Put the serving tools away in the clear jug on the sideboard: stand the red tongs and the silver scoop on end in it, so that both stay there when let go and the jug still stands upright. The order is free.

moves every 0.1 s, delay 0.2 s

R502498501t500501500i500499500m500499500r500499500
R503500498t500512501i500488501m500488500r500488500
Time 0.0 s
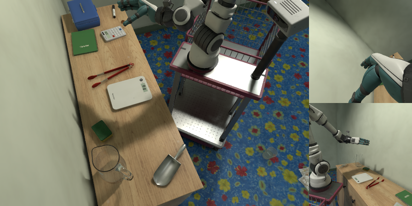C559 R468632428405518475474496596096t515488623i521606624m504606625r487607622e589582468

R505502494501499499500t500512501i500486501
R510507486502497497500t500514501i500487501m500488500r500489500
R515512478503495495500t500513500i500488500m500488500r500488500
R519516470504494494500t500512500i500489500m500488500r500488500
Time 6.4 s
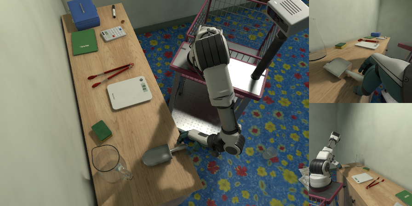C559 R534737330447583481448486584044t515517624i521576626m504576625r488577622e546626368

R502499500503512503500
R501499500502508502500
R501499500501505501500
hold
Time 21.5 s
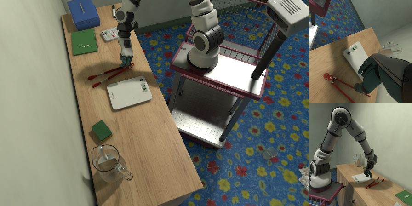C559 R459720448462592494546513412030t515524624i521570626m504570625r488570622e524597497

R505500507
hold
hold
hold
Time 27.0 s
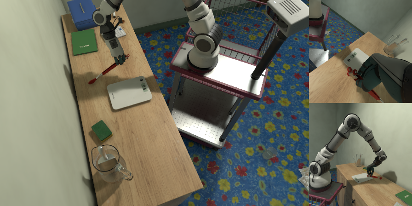C559 R452712443507599515544511411009t515535623i521558625m505559624r488556621e506600477

R482470482505506484500
R485471477504507486500
R491470472502508488500
R496467466499510490500
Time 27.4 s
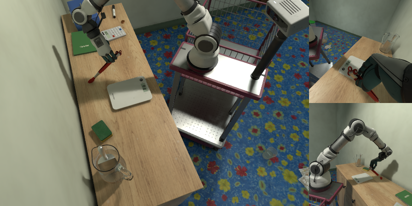C559 R445699434532592522539508408009t516535623i521559625m505559624r488552620e497606470

R501466463498511493500
R503465460497511493500
R504466460497511493500
R504466459497512493500
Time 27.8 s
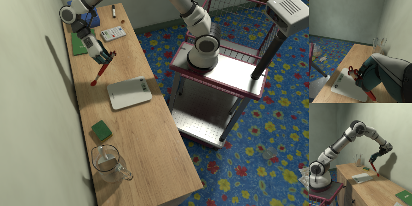C559 R445685418547587514525502403009t516535623i521559625m505559625r488552619e496606464

R504466459497513493500
R504467459496512493500
R504468458496512493500
R505468457497513493500
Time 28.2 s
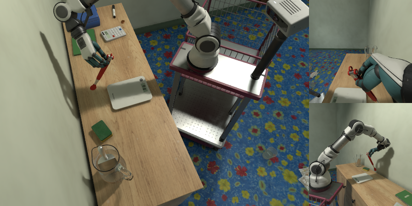C559 R447670399558582501507497400009t516535623i521559625m505559625r488552619e497604460

R505468458497513493500
R505469456496513493500t505532484i498474487
R505471458497513493500
R506471457497513493500
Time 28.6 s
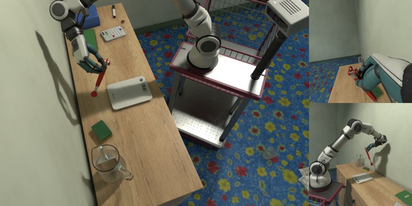C559 R448657380565575486487492401009t516535623i521559625m505559625r488552619e500602454

R506472457496513493500
R505472455496513492500
R505473456497513492500
R506474455497513493500
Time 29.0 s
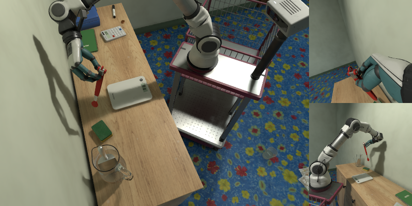C559 R450645360569566470468491406009t516535623i522558625m505559625r488552619e503600449

R507476455496513493500
R507476452496514492500
R506479454496514492500
R507480453496515492500
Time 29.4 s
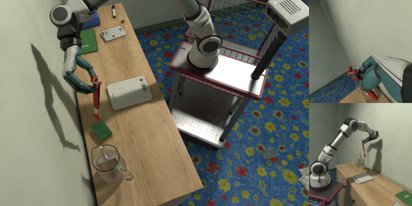C559 R453635339569556454449492414009t516535623i522558625m505559625r488552619e506598443

R507481452497515492500
R507483451497515492500
R506486453496514492500
R507489457497513493500
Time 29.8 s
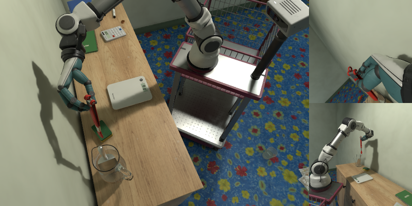C559 R455627317564545437432496427009t516535623i522558625m505559624r488552619e510597435

R506492467498510495500
R504494479498507497500
R502497489
R502498496
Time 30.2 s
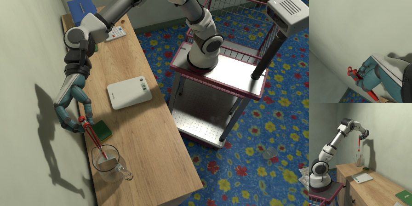C559 R456623302558537427421500438009t516535623i522558625m505559624r488552619e512597429

R502498500500501500500
hold
Rt506532485
R501500501
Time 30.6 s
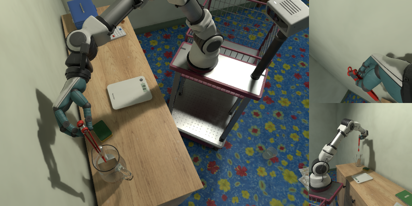C559 R457623301557536426420500439009t516535623i522558625m505559624r488552619e512597428

R501503501
R502507500501500500500
R502513500502500500500
R502519499502500501500
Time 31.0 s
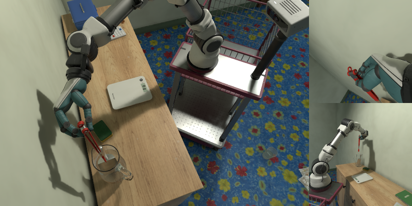C559 R456625301557537426420501439009t516535623i522558625m505559624r488552619e511597428

R502525498
R504527497501500500500
R504529496
R504530497
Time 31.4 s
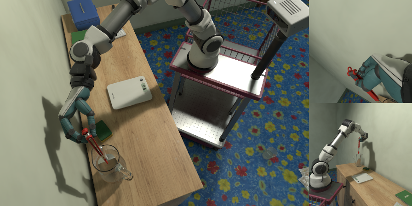C559 R457636300556538427420502440009t516535623i522558625m505559624r488552619e509599428

R503533498500500501500
R503534499
R504535500e479516504
R503537501
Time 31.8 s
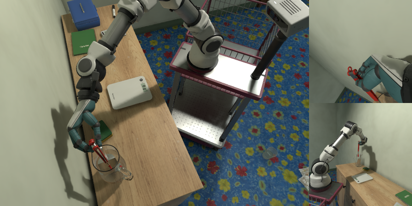C559 R458651298556539427420501440009t516535623i522558625m505559624r488552619e503604428

R503537501500500501500
R504536500
R503535501
R503531501
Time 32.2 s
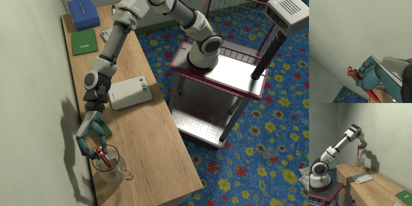C559 R458668298556540427420501440009t516535623i522558625m505559624r488552619e493611430

R502526501500500501500
R502520501
R502514501
R502508500
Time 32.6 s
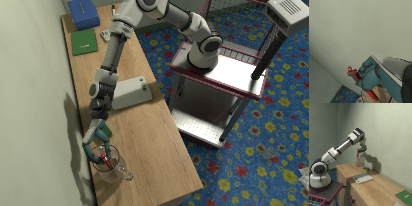C559 R459681298555540427420500440009t516535623i522558625m505559624r488552619e486619431

R501504500
R501501501
Rt507532485i498473486
hold
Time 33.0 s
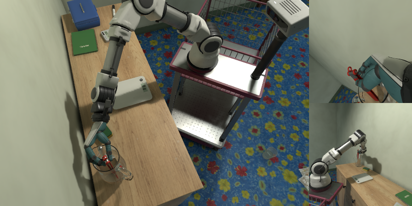C559 R459684298555540427420500440009t516535623i522558625m505559624r488552619e485621431

hold
hold
hold
R502498501
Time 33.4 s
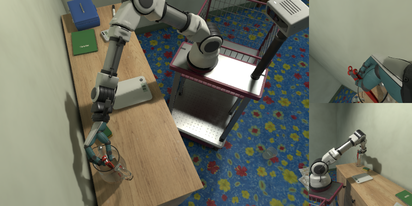C559 R459684299555540427420500440009t517535623i520558625m505558624r488552619e485621431

hold
Rt505532484
R502497500
hold
R502498501t504524490i500479491m500494497
Rt501509497i500493497m500498499
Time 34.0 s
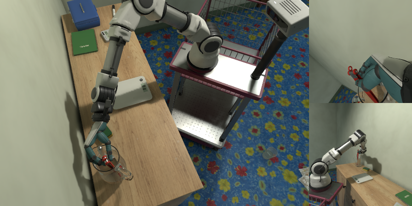C559 R459684298555540427420500440009t516535623i520558625m505558624r488552619e485620431

Rt499499500i498501500m500501500r500501500
Rt499498500i494504500m500502500r500504500
Rt500499499i498503500m500502499r500506500
R502498500t500490499i499514499m500512499r500516501
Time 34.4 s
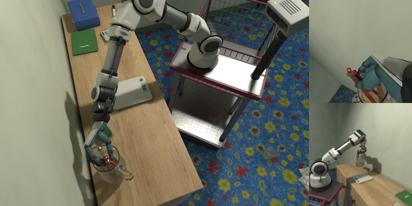C559 R459684299555540427420500440020t516528624i522562626m505563625r488553619e485620431

Rt500489500i499515499m499514500r500514502
Rt499491500i499510499m499511500r499513502
Rt499498500i500502500m499502500r499509501
Rt500501500m500498500
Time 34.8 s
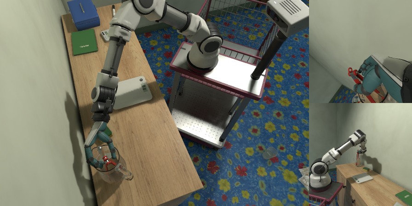C559 R459684299555540427420500440043t515518624i520576625m504577625r488569621e485620431

R501498501
R499496503i500499500
R497492507
R492486513
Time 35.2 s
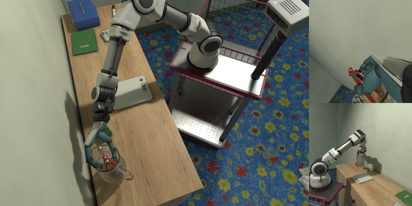C559 R459684299555540427420500440041t515519624i521575625m504575625r487575621e485620431

R488481519
R484476524
R483473526
R484475525
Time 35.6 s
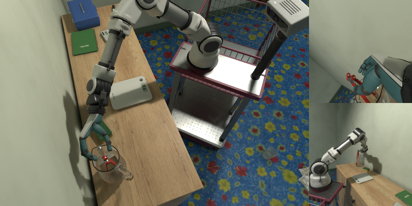C559 R453677306555540427420500440040t515519624i521574625m504575625r487575621e488615435

R486479521
R491485514
R495490509
R499494505
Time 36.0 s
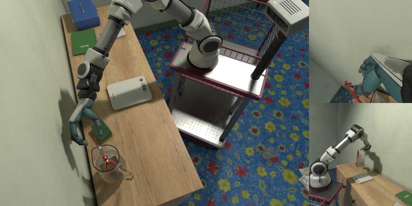C559 R447668315555540427420500440040t515519624i521574625m504575625r487575621e492610439

hold
hold
hold
hold
hold
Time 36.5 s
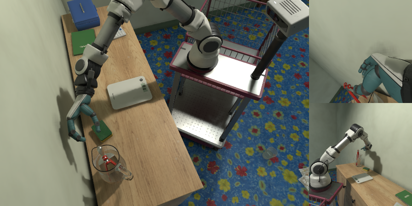C559 R446667316555540427420500440040t515519624i521574625m504575625r487575621e493609439

R501498500
hold
hold
hold
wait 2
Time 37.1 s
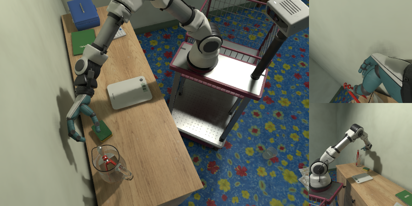C559 R446667316555540427420500440040t515519624i521574625m504575625r487575621e493609439

hold
hold
hold
hold
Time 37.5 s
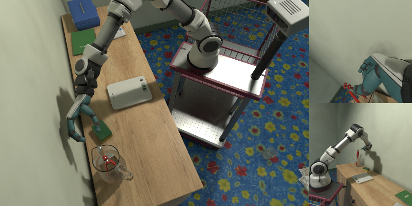C559 R446667316555540427420500440040t515519624i521574625m504575625r487575621e493609439

hold
hold
hold
hold
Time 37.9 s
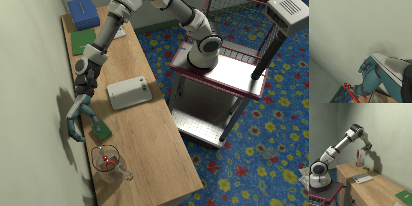C559 R446667316555540427420500440040t515519624i521574625m504575625r487575621e493609439

done
